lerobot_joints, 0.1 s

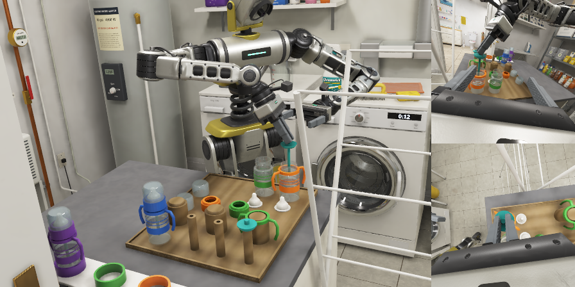R joints 103 48 -106 107 -92 53 18, 508 -132 202, 37 34 -87, 68 -74 0, 11. L joints 40 50 -72 123 1 4 -129, 376 -17 195, 33 -94 -1, -94 -33 0, 110. Torso joints 473. Base. Camera 1519 -789 655, -86 37 -36, 42 91 -8
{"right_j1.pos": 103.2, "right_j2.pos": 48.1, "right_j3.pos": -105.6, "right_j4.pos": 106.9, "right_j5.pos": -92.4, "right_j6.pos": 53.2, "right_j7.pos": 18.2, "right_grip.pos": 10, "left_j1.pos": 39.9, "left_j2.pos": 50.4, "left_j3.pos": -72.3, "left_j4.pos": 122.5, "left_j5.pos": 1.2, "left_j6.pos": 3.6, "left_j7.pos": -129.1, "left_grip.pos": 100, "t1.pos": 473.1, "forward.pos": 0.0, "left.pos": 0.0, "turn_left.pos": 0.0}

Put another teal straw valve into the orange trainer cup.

{"right_j1.pos": 100.0, "right_j2.pos": 47.6, "right_j3.pos": -108.3, "right_j4.pos": 106.7, "right_j5.pos": -96.7, "right_j6.pos": 48.8, "right_j7.pos": 19.7, "right_grip.pos": 0, "left_j1.pos": 39.8, "left_j2.pos": 50.4, "left_j3.pos": -72.3, "left_j4.pos": 122.5, "left_j5.pos": 1.2, "left_j6.pos": 3.6, "left_j7.pos": -129.1, "left_grip.pos": 100, "t1.pos": 473.3, "forward.pos": 0.0, "left.pos": 0.0, "turn_left.pos": 0.0}
